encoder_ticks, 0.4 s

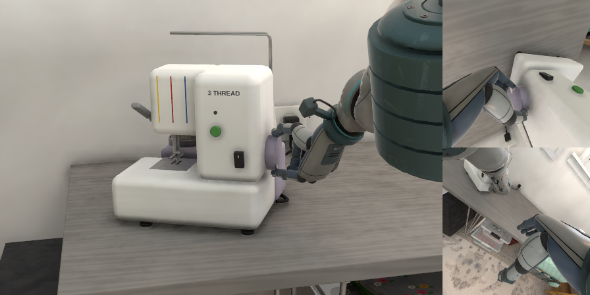R joints 152 5 52 102 -41 -38 47, 468 135 294, 0 0 -100, 78 62 0, 93, tips 15 -10 122, 21 103 119, 4 105 123, -13 105 119, -28 101 98. L joints 107 9 -28 58 -35 -30 -84, 646 605 124, 42 91 -4, 9 0 100, 26, tips 15 -17 122, 15 -84 123, 7 -32 77, -8 -29 70, -16 -30 60. Torso joints 733. Camera -373 117 435, 83 49 -26, 50 -87 -3
3774,2100,2638,3209,1580,1617,2583,93,15,-10,122,21,103,119,4,105,123,-13,105,119,-28,101,98,3260,2151,1730,2709,1646,1706,1087,26,15,-17,122,15,-84,123,7,-32,77,-8,-29,70,-16,-30,60,733

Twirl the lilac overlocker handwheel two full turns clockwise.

3774,2101,2637,3211,1577,1620,2584,93,15,-10,122,21,103,119,4,105,123,-13,105,119,-28,101,98,2993,1971,1317,2644,1795,1760,1816,10,18,-43,114,18,-49,118,7,-32,72,-8,-28,65,-16,-31,58,733
